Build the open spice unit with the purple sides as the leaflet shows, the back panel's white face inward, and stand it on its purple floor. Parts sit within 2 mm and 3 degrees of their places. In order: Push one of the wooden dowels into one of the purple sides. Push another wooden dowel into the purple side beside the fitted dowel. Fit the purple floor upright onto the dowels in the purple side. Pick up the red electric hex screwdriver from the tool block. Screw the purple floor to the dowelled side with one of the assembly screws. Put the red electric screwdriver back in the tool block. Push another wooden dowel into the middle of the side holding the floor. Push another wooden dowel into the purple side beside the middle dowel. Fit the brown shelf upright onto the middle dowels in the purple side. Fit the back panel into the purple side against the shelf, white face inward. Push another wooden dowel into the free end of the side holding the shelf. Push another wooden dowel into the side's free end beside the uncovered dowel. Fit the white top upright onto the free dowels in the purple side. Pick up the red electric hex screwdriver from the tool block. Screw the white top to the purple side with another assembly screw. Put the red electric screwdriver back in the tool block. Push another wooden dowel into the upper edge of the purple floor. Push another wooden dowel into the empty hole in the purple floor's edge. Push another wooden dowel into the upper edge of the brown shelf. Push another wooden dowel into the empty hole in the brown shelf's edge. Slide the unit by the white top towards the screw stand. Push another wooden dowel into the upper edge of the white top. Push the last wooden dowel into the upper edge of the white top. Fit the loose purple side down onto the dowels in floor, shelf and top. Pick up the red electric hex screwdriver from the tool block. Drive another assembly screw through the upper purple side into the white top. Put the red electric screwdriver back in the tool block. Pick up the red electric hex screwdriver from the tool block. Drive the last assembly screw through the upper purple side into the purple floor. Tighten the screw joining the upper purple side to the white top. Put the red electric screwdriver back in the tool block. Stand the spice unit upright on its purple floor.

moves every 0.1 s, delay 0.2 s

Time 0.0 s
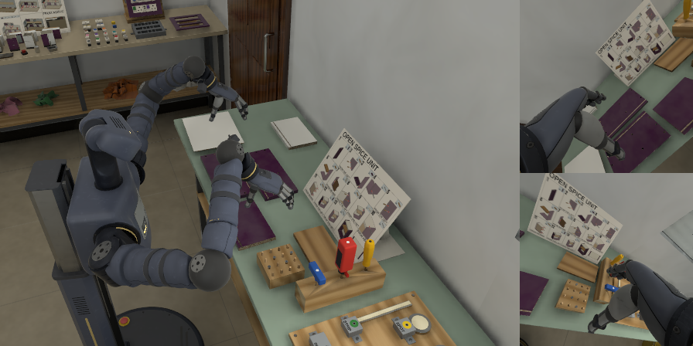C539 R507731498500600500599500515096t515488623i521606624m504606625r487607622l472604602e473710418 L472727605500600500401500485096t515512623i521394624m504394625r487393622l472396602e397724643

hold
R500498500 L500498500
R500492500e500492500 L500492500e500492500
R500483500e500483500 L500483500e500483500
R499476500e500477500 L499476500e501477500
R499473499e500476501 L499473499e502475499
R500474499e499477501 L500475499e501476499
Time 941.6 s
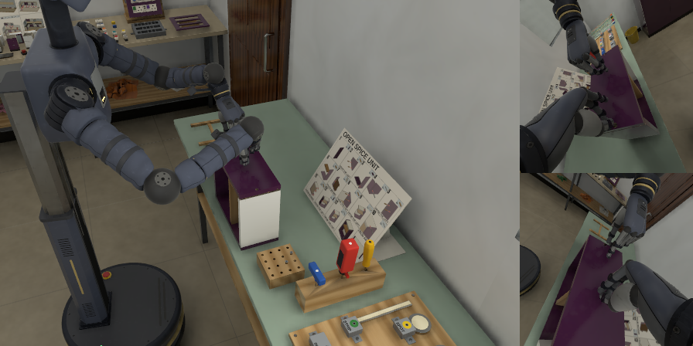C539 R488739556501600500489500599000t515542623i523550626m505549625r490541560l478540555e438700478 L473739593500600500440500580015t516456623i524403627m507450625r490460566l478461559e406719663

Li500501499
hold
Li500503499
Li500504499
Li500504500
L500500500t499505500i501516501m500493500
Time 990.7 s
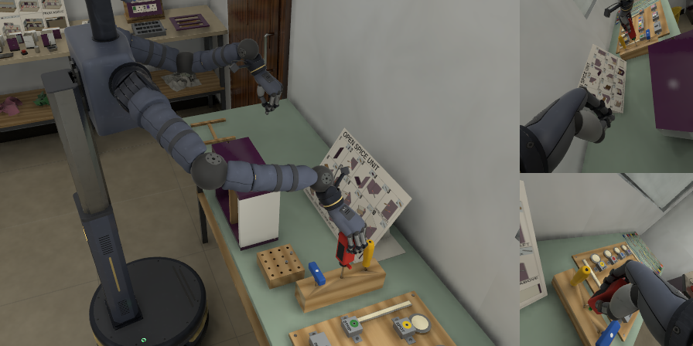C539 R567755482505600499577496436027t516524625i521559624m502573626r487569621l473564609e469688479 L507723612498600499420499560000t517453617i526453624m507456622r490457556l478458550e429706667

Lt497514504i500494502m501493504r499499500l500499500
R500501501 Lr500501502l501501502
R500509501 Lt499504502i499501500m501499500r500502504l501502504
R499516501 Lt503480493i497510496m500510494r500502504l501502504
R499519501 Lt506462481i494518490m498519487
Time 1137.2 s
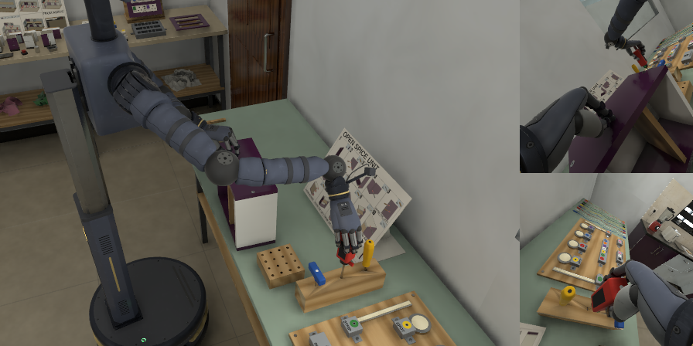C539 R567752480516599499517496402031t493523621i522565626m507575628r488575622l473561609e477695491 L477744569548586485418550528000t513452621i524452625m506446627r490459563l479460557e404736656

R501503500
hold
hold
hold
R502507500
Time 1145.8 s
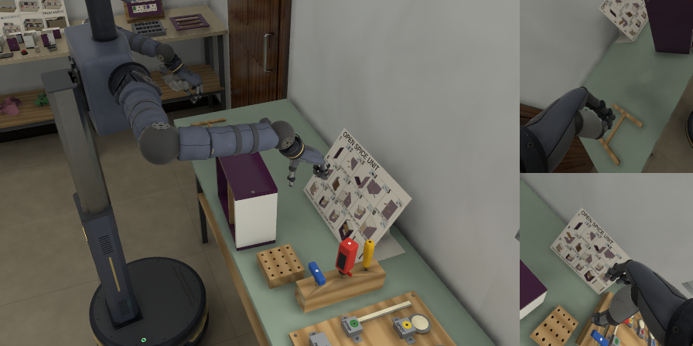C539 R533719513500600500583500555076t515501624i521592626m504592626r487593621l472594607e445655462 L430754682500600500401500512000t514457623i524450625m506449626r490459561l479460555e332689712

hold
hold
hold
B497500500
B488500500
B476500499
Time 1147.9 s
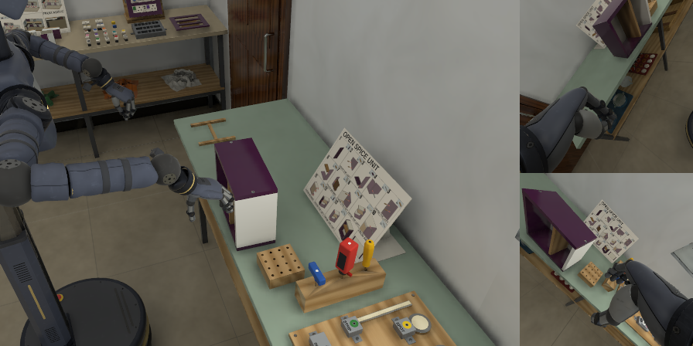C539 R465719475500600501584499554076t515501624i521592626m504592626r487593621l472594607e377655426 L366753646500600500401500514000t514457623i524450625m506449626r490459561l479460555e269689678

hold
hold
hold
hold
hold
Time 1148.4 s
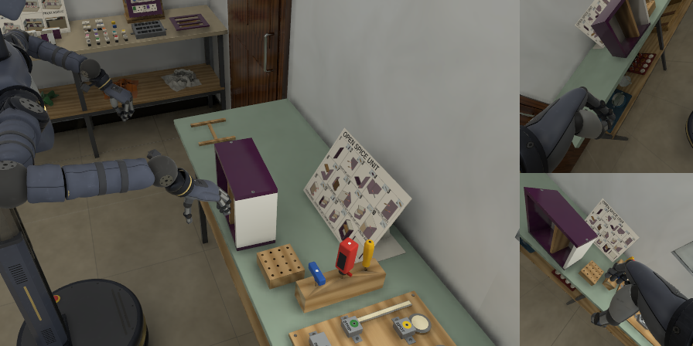C539 R465720475500600500584500554076t515501624i521592626m504592626r487593621l472594607e375655425 L366754646500600500401500514000t514457623i524450625m506449626r490459561l479460555e268689677

hold
hold
hold
Rt500499500i500502500m500501500r500499500
Rt500495500i501506500m500504500r500485498l500495502
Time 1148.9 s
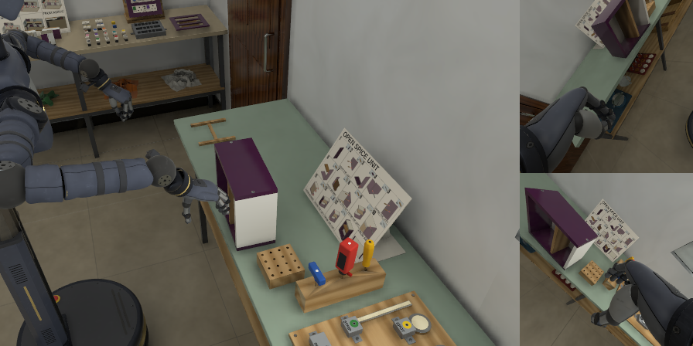C539 R464719474500600500584500554076t515501624i521592626m504592626r487593621l472594607e375655425 L365754646500600500401500514000t514457623i524450625m506449626r490459561l479460555e268689677

Rt501490500i502510500m501509500r501459483l504468501
Rt501489499i502509500m502512500r502450459l507447482
Rt501492499i502507499m502510500r502466453l506452457
Rt500496499r501487467l502478454
Rl500497471
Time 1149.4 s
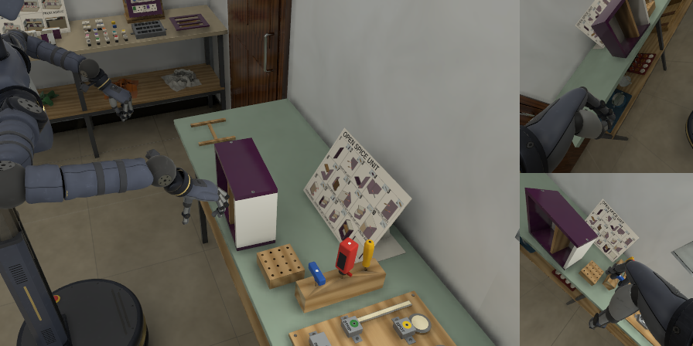C539 R464719474500600500584500554095t515492624i523602625m505601626r488553604l477561608e375655425 L365753646500600500401500514000t514457623i524450625m506449626r490459561l479460555e268689677

Rl500502492
Rt500504501i500497500m500497499r501500495l501501496
R501500505495498495500t500512501i500488500m500488499
R502501511490495490500t500511501i500489500m500489500
R502501515488493488500t500513500m500487500l500500499
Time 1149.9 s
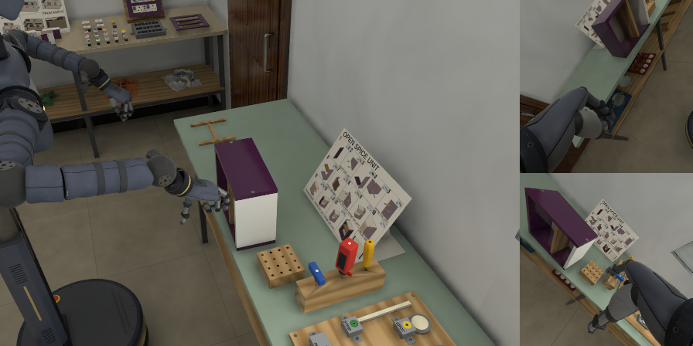C539 R464719474500600500584500554096t515489623i524603625m506606626r490540570l479538562e375655425 L365753646500600500401500514000t514457623i524450625m506449626r490459561l479460555e268689677

R502501516488493487500t500512500i500491499m500488500
R503501515489494487500t500512500i500488500m500488500
R503501514489494487500t500513500i500488500m500488500
R503502514488493487500t500504500i500498500m500498500
R502503514488493487500t501520497i499492499m500491498r500500498l500500498
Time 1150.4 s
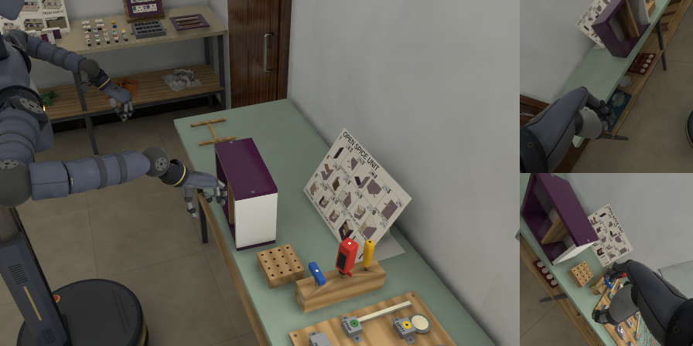C539 R466720481522596482577494563062t515508624i524585625m506586625r490540567l479539560e376655426 L365754646500600500401500514000t514457623i524450625m506449626r490459561l479460555e268689677

R502502514488494487500t500502500i500495500m500495500r499500500l501500500
R503501514488494487500t499501500l500500501
R503502514488493487500t500508499i500494500m500495500r500500499l500500501
R503503513488493487500t500498500i501500500m500500501r500501500
R503503513488494487500i500501500m500501500
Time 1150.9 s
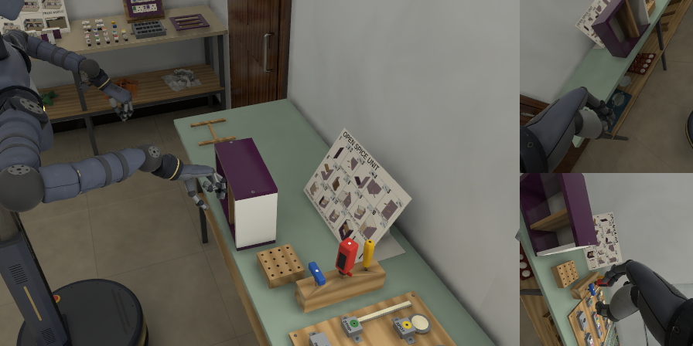C539 R468720487544584468568491572038t516522624i523575625m506576625r490540566l479539559e380659427 L365754646500600500401500514000t514457623i524450625m506449626r490459561l479460555e268689677

R503503513488494487500r500500501
R503504513488493487500
R503506513488492486500
R502508513490492486500
R500511512491491486500
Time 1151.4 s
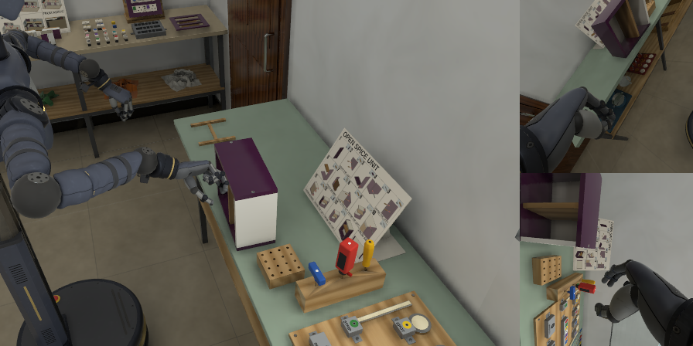C539 R470721494567562459557493582041t515519624i524575625m506575625r490540566l479539560e386666429 L365754646500600500401500514000t514457623i524450625m506449626r490459561l479460555e268689677

R499515511492490486500
R499519512493490486500
R498522511494489487500
R496525511496487487500
R495528510497486487500
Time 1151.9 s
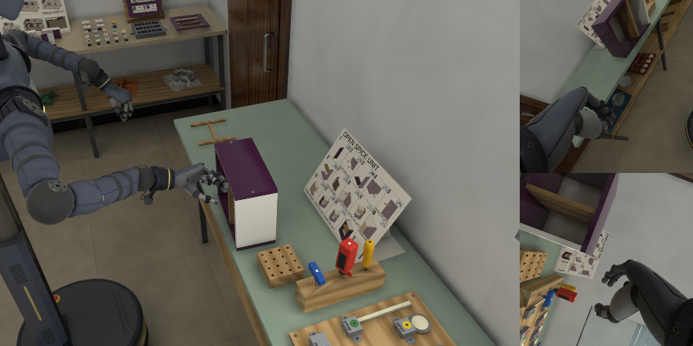C539 R471727502588532464540495592042t515518624i523575625m506576625r490540566l479539560e390673432 L365754646500600500401500514000t514457623i524450625m506449626r490459561l479460555e268689677

R495530510498486487500
R495531510498486488500
R495531510498486488500
R495531509498485487500
R495531510499485487500e507526514
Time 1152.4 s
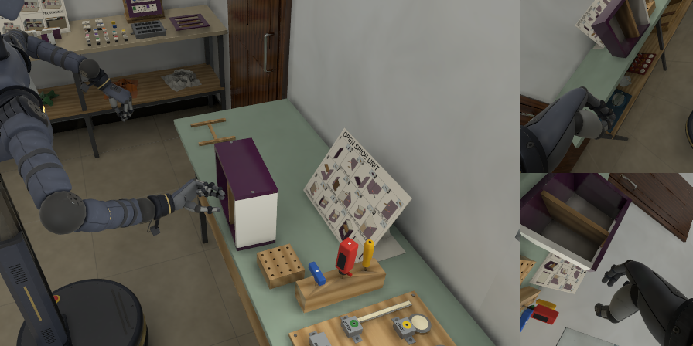C539 R469740507598511484517493598042t515518624i523575625m506576625r490540566l479539560e393684436 L365754646500600500401500514000t514457623i524450625m506449626r490459561l479460555e268689677

R495532510499486488500
R496531510498486488500
R496532509498486488500
R498529510498486489500
R507519510499490492500
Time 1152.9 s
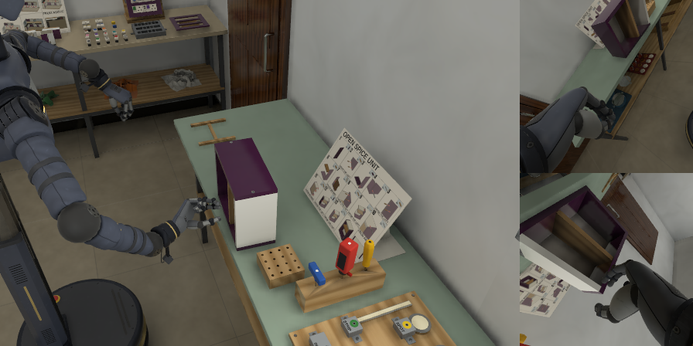C539 R467756513599488510489495599042t515518624i523575625m506576625r490540566l479539560e396699444 L365754646500600500401500514000t514457623i524450625m506449626r490459561l479460555e268689677

R517506509499495495500
R515500506499498498500
hold
hold
hold
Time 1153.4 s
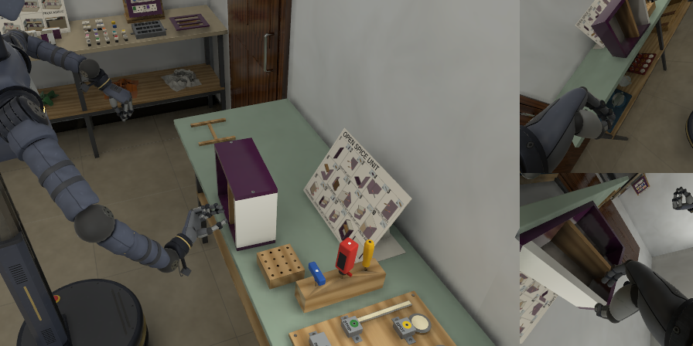C539 R470766519592474528471500596042t515518624i523575625m506576625r490540566l479539560e399710454 L365754646500600500401500514000t514457623i524450625m506449626r490459561l479460555e268689677

hold
hold
hold
hold
hold
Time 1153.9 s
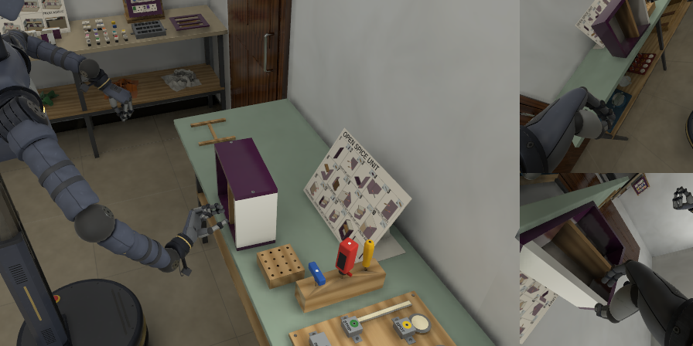C539 R470766519592474528471500596042t515518624i523575625m506576625r490540566l479539560e399709454 L365754646500600500401500514000t514457623i524450625m506449626r490459561l479460555e268689677

R507498502501500500500
R515496505
R519495506
R520495506
R520494506
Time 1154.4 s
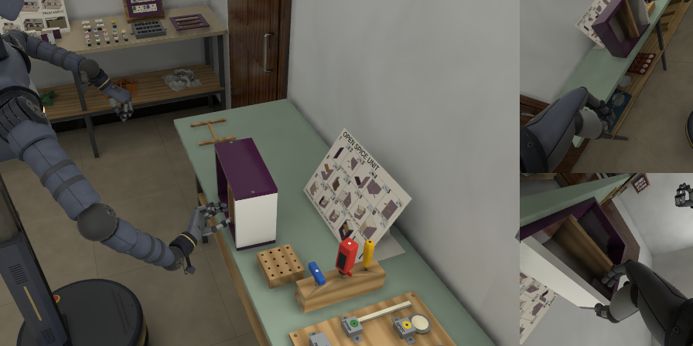C539 R475765521592474528471500596042t515518624i523575625m506576625r490540566l479539560e400710455 L365753646500600500401500514000t514457623i524450625m506449626r490459561l479460555e268689677

R519494506
R519494505
R517495505
R511497504
hold
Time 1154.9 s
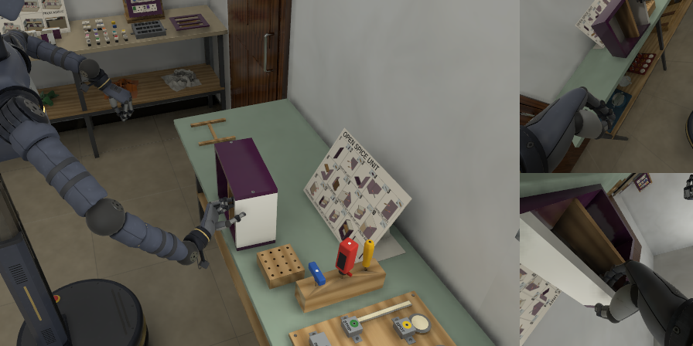C539 R485762524592474528471500596042t515518624i523575625m506576625r490540566l479539560e404710460 L365753646500600500401500514000t514457623i524450625m506449626r490459561l479460555e268689677

hold
Rt500504500i500496500m500496500
Rt500505500
Ri500495500m500496500
Rt500504500i500496500m500496500
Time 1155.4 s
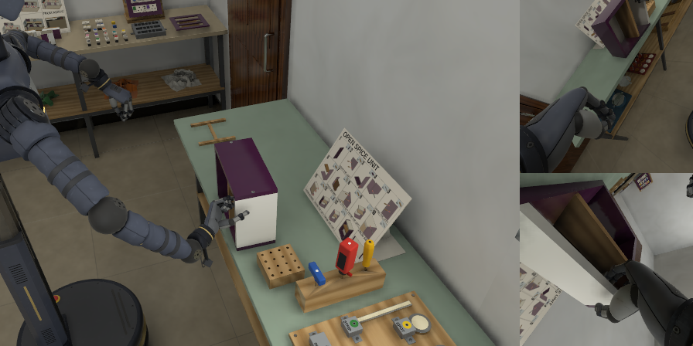C539 R487761525592474528471500596038t515520624i523573625m506574625r490540566l479539560e405711462 L365754646500600500401500514000t514457623i524450625m506449626r490459561l479460555e268689677

Rt500503500i500496500m500496500
Rt500503500i500496500m500496500
Rt500503500i500496500m500496500
Rt500503500i500496500m500496500
Rt500503500i500495500m500496500
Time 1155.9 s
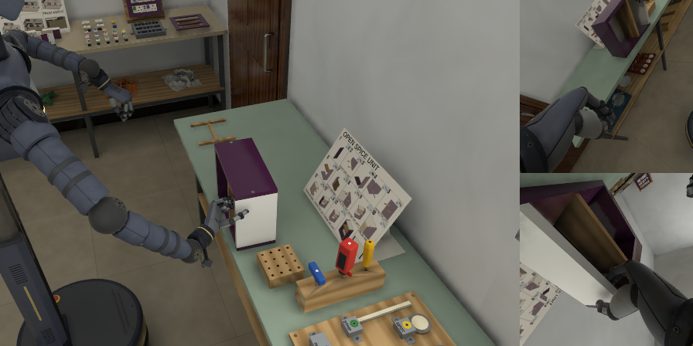C539 R487761525592474528471500596027t515525624i523567625m506568625r490540566l479539560e405711462 L365754646500600500401500514000t514457623i524450625m506449626r490459561l479460555e268689677

Rt499503500i500495500m500496500
Rt499504500i500495500m500496500
Ri500495500m500496500
Rt500504500i501500500m500495500
Rt500504500i500501499m500495500
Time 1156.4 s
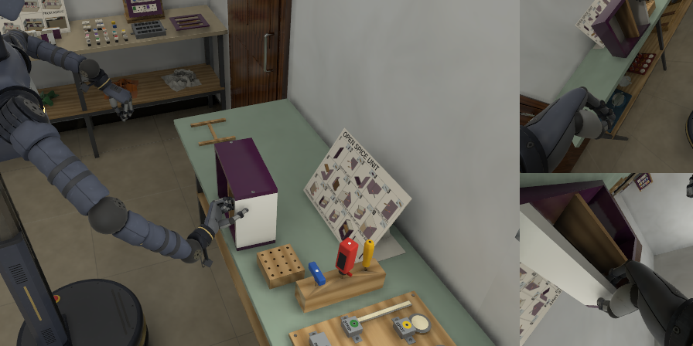C539 R487761525592474528471500596016t515530624i524560626m506561625r490540566l479539560e405711462 L365754646500600500401500514000t514457623i524450625m506449626r490459561l479460555e268689677

Rt501508498i499494498m500496498r500500499
R501500499t503527489i497484494m499488493r500500497l500501498
Rt506543476i496476490m498479487l501500497
Rt507546471i495474487m498476485r500500497l501501497
R500499500i496473487r500500497l501501498 Lm500502499
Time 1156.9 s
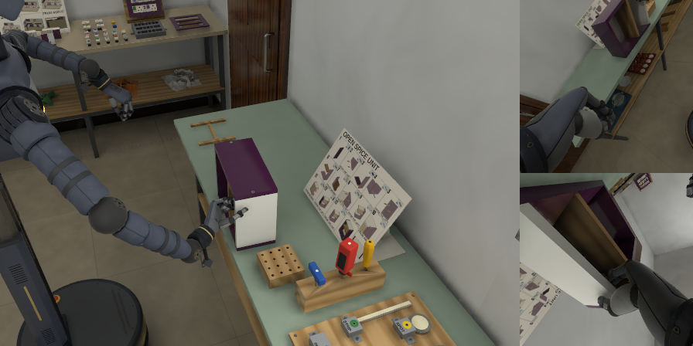C539 R487761525592474528471500596010t515534624i524559625m506559625r490540565l478539558e405711462 L365754646500600500401500514000t514457623i524450625m506449626r490459561l479460555e268689677

R499496502499500500500t508545471m497476486r500500497l501500498
R498492505497500499500r500500497l500500498
R496483512494500497500r500500497l500500498
R495473519492500496500
R493466526489499496500r500501497l500501498
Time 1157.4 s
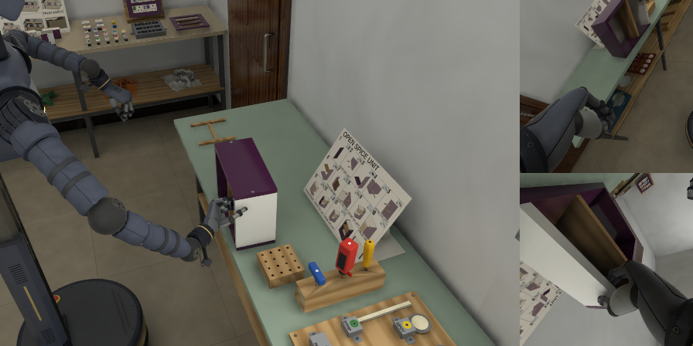C539 R486761525592475529471503596009t516534624i523558625m507558624r490540560l479540555e405709460 L366754646500600500401500514000t514457623i524450625m506449626r490459561l479460555e268689677

R491463531487499495500
R490463534486500495500
R490465536486500495500t506546471r500501499l500501498
R490468537486499495500
R489471537486499495500
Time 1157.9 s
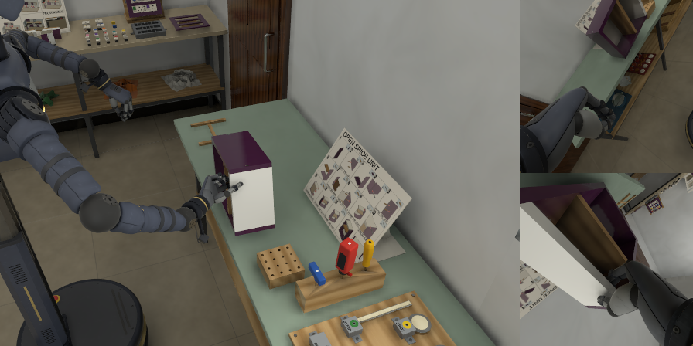C539 R482745539591476534473527592009t516534624i523558625m507558625r490541557l478541552e405699452 L365753646500600500401500514000t514457623i524450625m506449626r490459561l479460555e268689677

R491478530489499497500t506546471r499501499
R493485523493499498500e503500504
R495490517495500498500
R495491515495500498500
R495492515495499498500
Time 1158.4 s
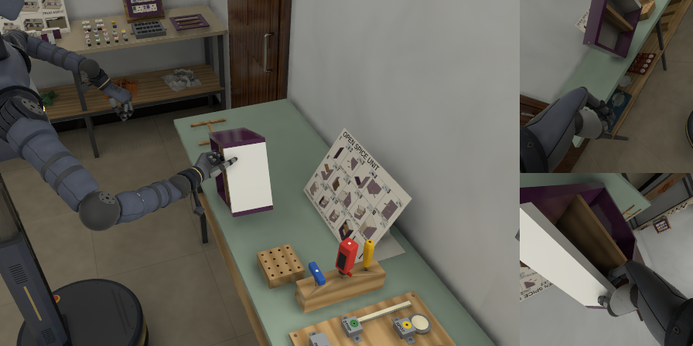C539 R478734553589477540474546585009t515534624i523558625m507558625r490542556l478542551e405697452 L365753646500600500401500514000t514457623i524450625m506449626r490459561l479460555e268689677

R495491516495499498500
R495490519495500498500
R494490522494500498500
R493490523493500498500
R492490524492500498500
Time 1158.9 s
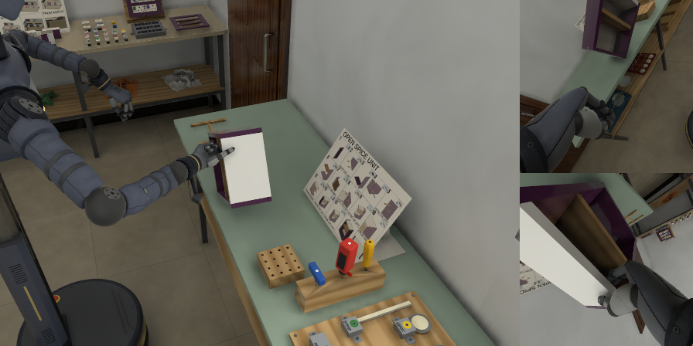C539 R476730561588478542476555580009t515534624i523558625m507558625r490542556l478542551e408696454 L365753646500600500401500514000t514457623i524450625m506449626r490459561l479460555e268689677

R491489532489500497500
R488488540487500496500
R487490543486500496500
R488492541486500496500
R488495538486500496500e520476545
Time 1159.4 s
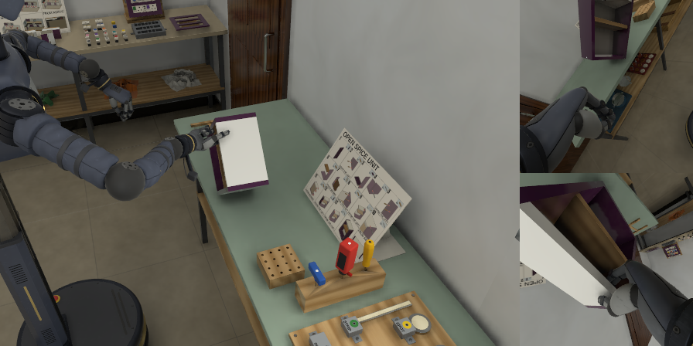C539 R471724578587481546479570568009t515534624i523558625m507558625r490542556l478542551e419686466 L365753646500600500401500514000t514457623i524450625m506449626r490459561l479460555e268689677

R488497537487500496500
R488499537487500497500
R488501537488500497500t506545472r500501500
R488503537488500496500
R487505537487500496500
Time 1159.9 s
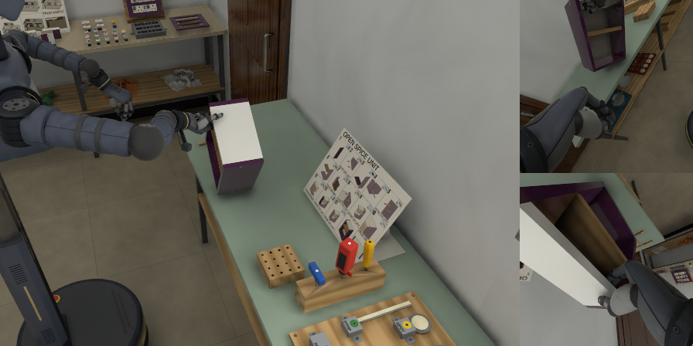C539 R464722599586487550485586548009t515534624i523558625m507558625r490542556l478542551e429674491 L365754646500600500401500514000t514457623i524450625m506449626r490459561l479460555e268689677

R487507536487500497500
R488509535488500497500
R489511534488500496500
R489512533488501496500e487499550
R490513533488501496500e484505548
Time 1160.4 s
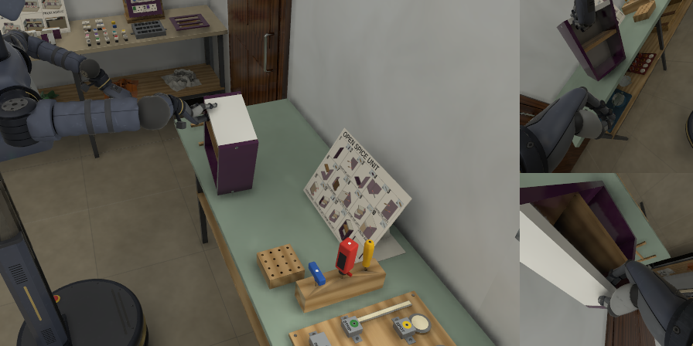C539 R458726620585493553492596527009t514534623i523558625m506558625r490543556l478542551e428669518 L365754646500600500401500514000t514457623i524450625m506449626r490459561l479460555e268689677

R492513532488501496500e483515540
R495511527490501497500
R497508521492500497500
R499503513495500497500
R499501508497501498500e492509511
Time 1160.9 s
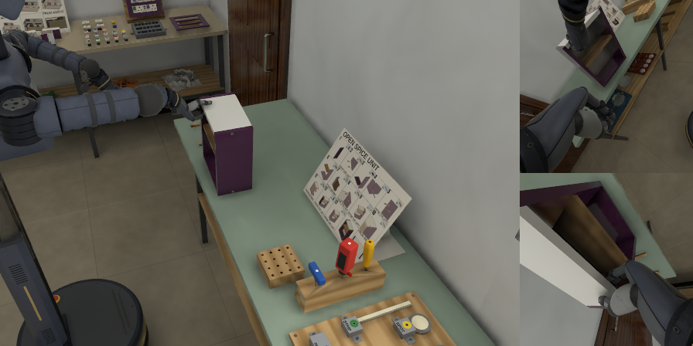C539 R452735637585500553498600505009t514535623i523559625m507559625r490543556l478542551e419674541 L365754646500600500401500514000t514457623i524450625m506449626r490459561l479460555e268689677

hold
R501497500
hold
hold
hold
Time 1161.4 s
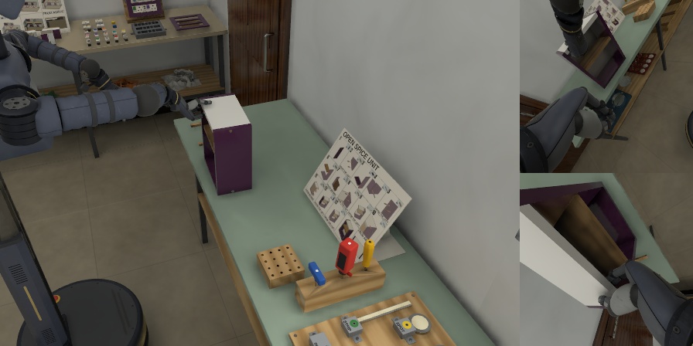C539 R451736640585501553499600500009t514535623i523559626m507559625r490543556l478542551e416677547 L365754646500600500401500514000t514457623i524450625m506449626r490459561l479460555e268689677

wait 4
R499498499t502525490i498485495m499487494
Rt500499500i500499500m500499500
Rt500499500i500501500m500501500
Rt500497500i499502500m500502500
Rt500496500i499502499m500502499
Rt500492500i499505499m500506499r500499502l500499501
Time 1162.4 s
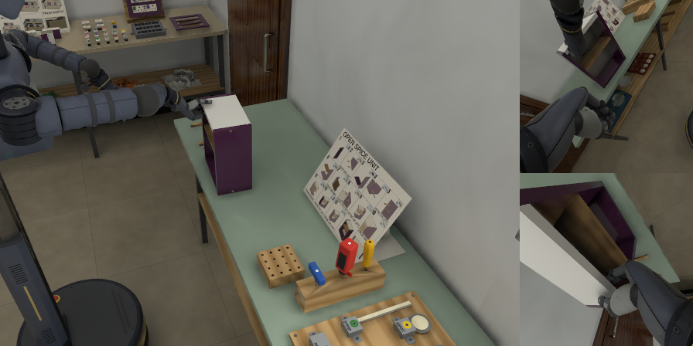C539 R451736640585500553500600500013t515533624i524562626m507562626r490543556l478542551e416677547 L365754646500600500401500514000t514457623i524450625m506449626r490459561l479460555e268689677

Rt500486500i500514498m499514498r500500504l501497503
Rt500488501i500515499m499514499r500498506l500499504
Ri501508500m500507500r500499503l500499503
Ri501501501m500500501r500497504l500500506
Rr500498503
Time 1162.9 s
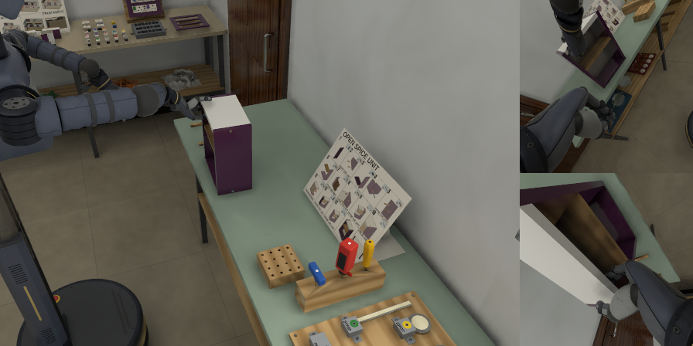C539 R451736640585500553500600501039t515521624i523575625m506575625r490542560l478540553e416677547 L365754646500600500401500514000t514457623i524450625m506449626r490459561l479460555e268689677

Ri500498500r500499503
Rr500500502l501500501
hold
Rr500501501
hold
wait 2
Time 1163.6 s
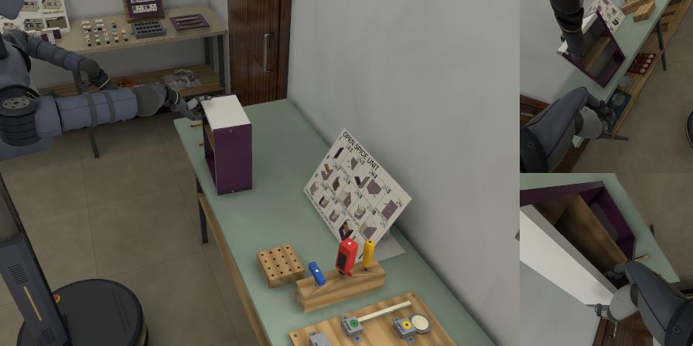C539 R451736640585500553500600500042t514518624i524575625m506575625r490540565l479539559e416677547 L365754646500600500401500514000t514457623i524450625m506449626r490459561l479460555e268689677

R494500496e503504494
R484500490e506509488
R477500485e507506486
R475499484
R474499484
R474500484
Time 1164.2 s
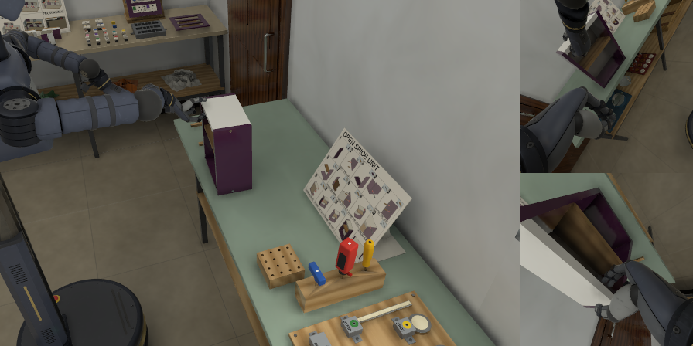C539 R447736637585500553500600500042t514518624i524575625m506575625r490540566l479539559e418679544 L365754646500600500401500514000t514457623i524450625m506449626r490459561l479460555e268689677

R475500485
R475501485
R475500484
R474500484
R480500488
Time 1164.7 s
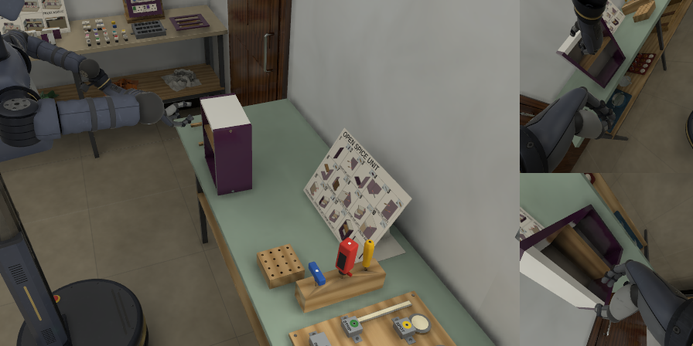C539 R432736628585500553500600500042t514518624i524575625m506575625r490540566l479539559e419679540 L365754646500600500401500514000t514457623i524450625m506449626r490459561l479460555e268689677

R490500494
hold
hold
hold
hold
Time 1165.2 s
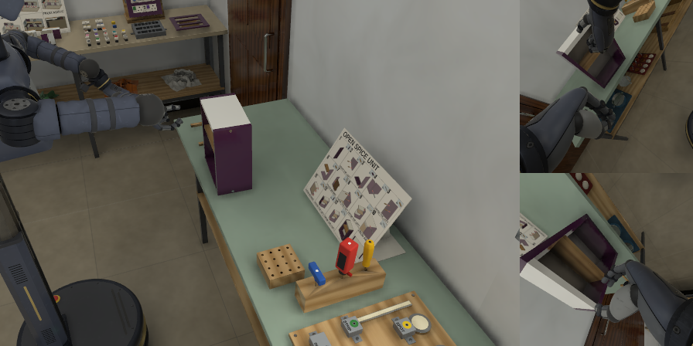C539 R424736623585500553500600500042t514518624i524575625m506575625r490540566l479539559e420680540 L365754646500600500401500514000t514457623i524450625m506449626r490459561l479460555e268689677

hold
Lt500502500i500499500m500500499
Lt500511501i502491501m500490500r500500502l500500502
Lt500522502i500479501m500480501l500501504
Lt500523501i500477501m500477500r500500502
Li500483499r500500502l500501503
